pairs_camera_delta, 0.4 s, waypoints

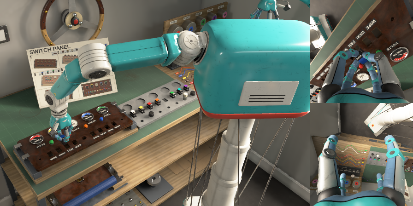R 498 -366 1543, -6 79 62, -99 1 -11, 126, tips 0 -73 123, 72 0 123, 0 72 123, -72 0 123. L -381 141 1381, -6 78 62, -76 37 -54, 13, tips 0 13 123, 17 0 124, 0 -14 123, -19 0 123. Base. Camera 1111, 6 -78 -62

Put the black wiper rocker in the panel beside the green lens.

R: position x=+0 y=+0 z=+0 | L: position x=-49 y=+37 z=-27 rotation rx=-0.1 ry=+0.1 rz=+0.3 grip=-13 thumb thumb_x=+0 thumb_y=-11 thumb_z=-6 index index_x=-18 index_y=+0 index_z=-9 middle middle_x=+0 middle_y=+15 middle_z=-8 ring ring_x=+16 ring_y=+0 ring_z=-8 | base forward=+0 left=+0 turn_left=+0.0
